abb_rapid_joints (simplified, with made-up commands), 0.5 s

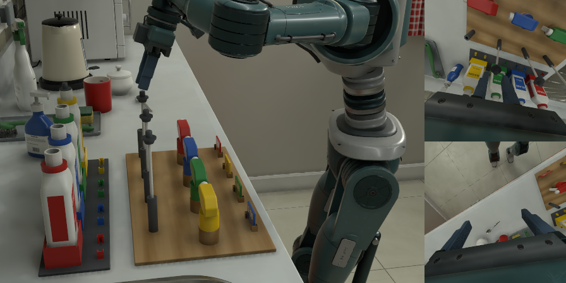R joints 121 50 -95 115 -64 98 -114, 370 -190 317, 0 0 -100, 0 100 0, 110. L joints 98 54 -88 117 -102 93 -96, 465 238 230, 32 13 -94, -38 93 0, 28. Torso joints 491. Base. Camera 166 1354 569, 13 -91 -38, -99 -14 0
T_ROB_R: MoveAbsJ [120.7,50.0,-95.1,115.3,-64.2,98.1,-113.7], v10, fine, tool0;
T_ROB_R: g_MoveTo 110.0;
T_ROB_L: MoveAbsJ [97.9,54.1,-88.0,116.6,-102.1,93.4,-96.2], v10, fine, tool0;
T_ROB_L: g_MoveTo 28.0;
Set_torso [490.8];
Set_base [0.0,0.0,0.0];

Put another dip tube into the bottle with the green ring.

T_ROB_L: MoveAbsJ [95.9,54.2,-89.0,117.2,-104.3,91.7,-95.3], v40, fine, tool0;
